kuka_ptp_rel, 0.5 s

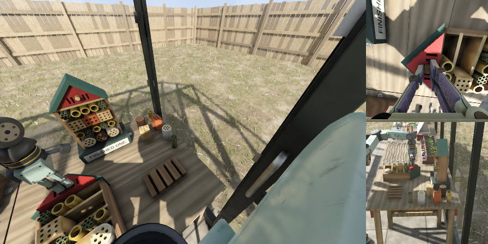R joints -83 103 78 115 73 95 47, 619 175 129, 1 1 -100, -99 -16 -1, 14. Torso joints 583. Base. Camera 224 -50 562, 61 -45 -65, -59 -80 0

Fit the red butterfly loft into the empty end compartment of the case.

PTP_REL {A1 -0.20, A2 -1.95, A3 3.06, A4 1.58, A5 3.01, A6 -2.18, A7 -0.49}
GRIP(8.3)
